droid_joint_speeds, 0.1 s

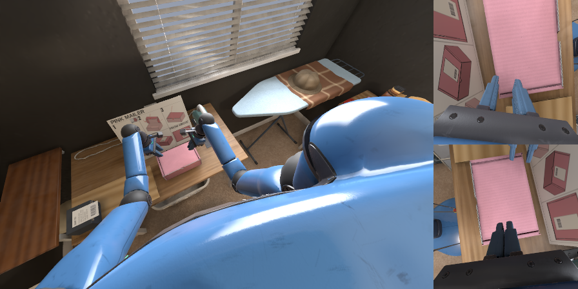R joints -4 13 96 28 -100 99, 528 -80 141, 8 47 -88, 99 1 10, 6. L joints -7 29 70 15 -101 82, 591 91 115, -7 -25 -97, -95 30 -1, 29. Torso joints 710. Base. Camera 92 -30 861, 46 -23 -86, -44 -90 0

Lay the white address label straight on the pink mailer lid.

[0.38, 0.39, -0.61, 0.23, -0.16, -0.21, 1.00, 0.02, -0.21, 0.34, -0.66, -0.28, -0.74, 0.64, 0.000, 0.000, 0.000, 0.00]
